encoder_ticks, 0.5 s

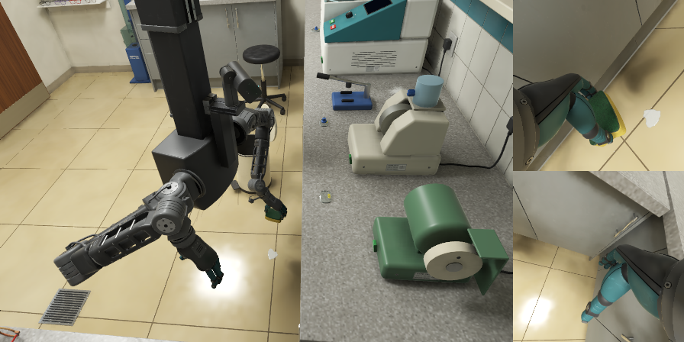R joints 98 116 -58 138 -70 103 -154, 233 -418 854, -34 -1 -94, 94 -1 -34, 96, tips 15 -12 123, 21 106 124, 4 106 125, -13 107 122. L joints -15 66 -72 112 -41 -54 108, 136 313 269, -7 10 -99, -100 -1 7, 79, tips 15 1 124, 21 -93 125, 4 -92 125, -13 -89 121. Torso joints 22. Base. Camera 665 -821 1663, -36 67 -65, 91 41 -8
3161,3364,1390,3617,1253,3219,291,96,15,-12,123,21,106,124,4,106,125,-13,107,122,1881,2800,1227,3325,1586,1434,3280,79,15,1,124,21,-93,125,4,-92,125,-13,-89,121,22,0,0,2048

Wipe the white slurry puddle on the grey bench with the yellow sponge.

3161,3365,1388,3618,1251,3217,290,96,15,-12,123,21,106,124,4,106,125,-13,107,122,1893,2715,1233,3192,1556,1485,3302,63,15,-3,124,21,-90,126,4,-91,125,-13,-87,121,22,0,0,2048
